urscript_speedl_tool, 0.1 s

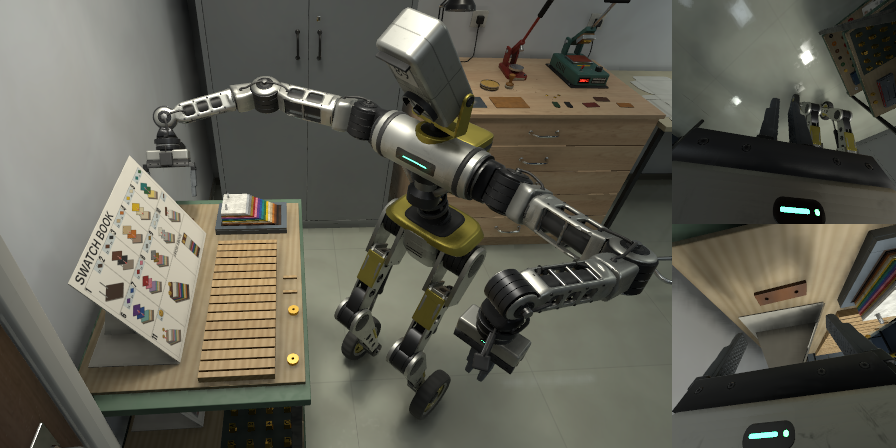R -424 809 1049, 9 82 -56, 99 0 15, 110. L 294 737 468, 0 100 0, -72 0 70, 14. Base. Camera 915, 3 65 76, 100 -5 0

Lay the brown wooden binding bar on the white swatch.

speedl(in_tool([0.069, 0.000, 0.100, 0.00, 0.00, 0.00]), a=5) # right
rq_move(0) # right
speedl(in_tool([0.000, 0.000, 0.000, 0.00, 0.00, 0.00]), a=5) # left
rq_move(223) # left
set_base([0.000, 0.000, 0.00])
